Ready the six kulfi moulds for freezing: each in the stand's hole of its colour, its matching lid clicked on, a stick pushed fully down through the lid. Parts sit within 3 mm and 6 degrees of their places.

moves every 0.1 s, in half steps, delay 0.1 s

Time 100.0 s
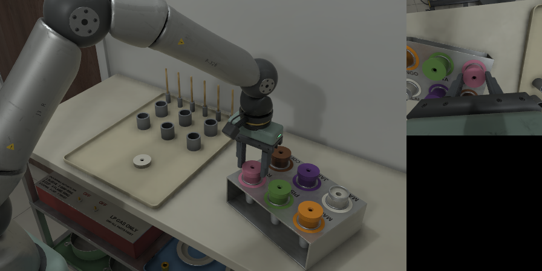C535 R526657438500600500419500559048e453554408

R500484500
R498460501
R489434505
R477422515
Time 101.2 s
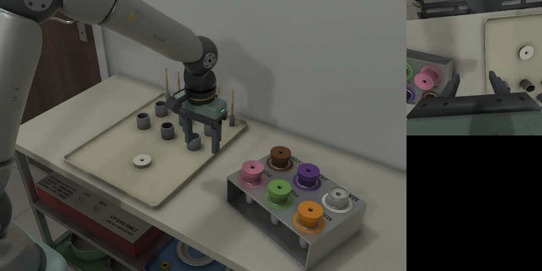C535 R495653456500600500418500558066e434545409

R413542550
R414542550
R415542552
R415542552
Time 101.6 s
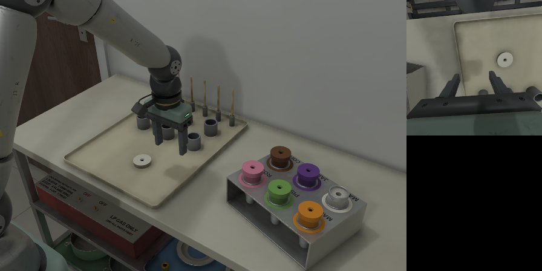C535 R475662467500600500418500558066e430545415

R425544544
R441544534
R462536521
R481526512
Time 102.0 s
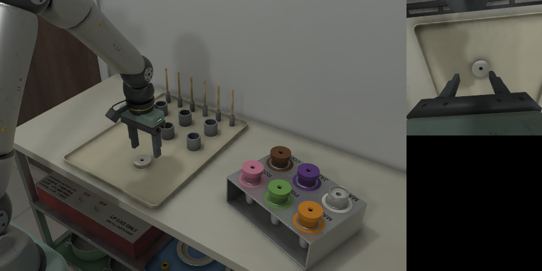C535 R459672477500600500418500558066e426548423

R493514504500500500500
hold
hold
hold
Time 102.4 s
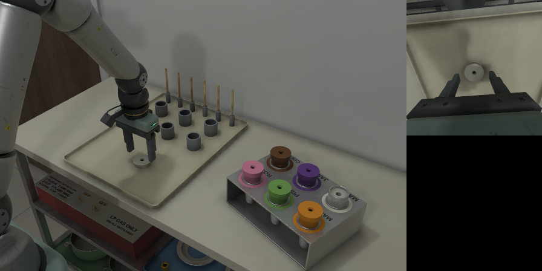C535 R456676479500600500418500558066e426550426

R500512500
R500526500
R500530500
R500526500
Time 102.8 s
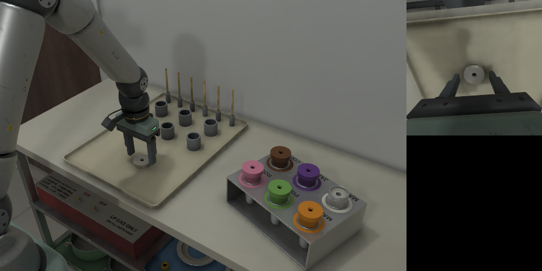C535 R456679479500600500418500558066e427551428

R499514498
R500504500
hold
hold
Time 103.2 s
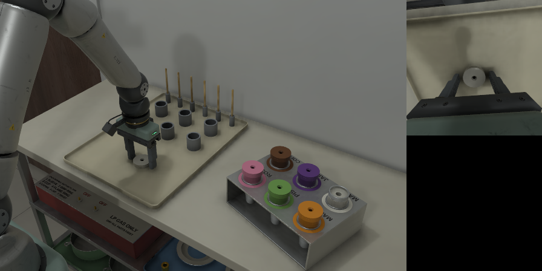C535 R456682479500600500418500558066e428552429

R500500500500500500460
R500500500500500500460
R500500500500500500460
R500500500500500500490
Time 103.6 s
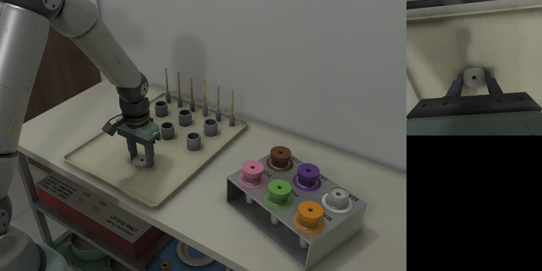C535 R456682479500600500418500558047e428552430

R500498500500500500490
R500484500500500500490
R500464500
R505436496
R516418491
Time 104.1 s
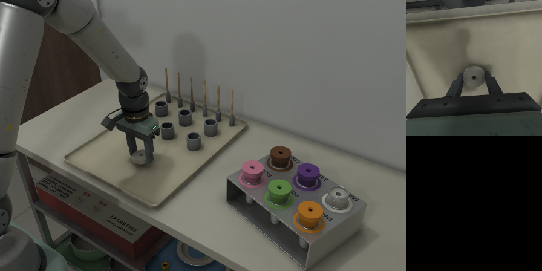C535 R456676479500600500418500558047e427551427

R545428475
R572448462
R587466454
R590474451
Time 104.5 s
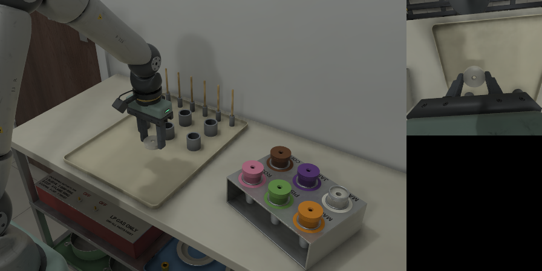C535 R468662472500600500418500558047e426545417

R592478450
R592476450
R589476449
R590478451
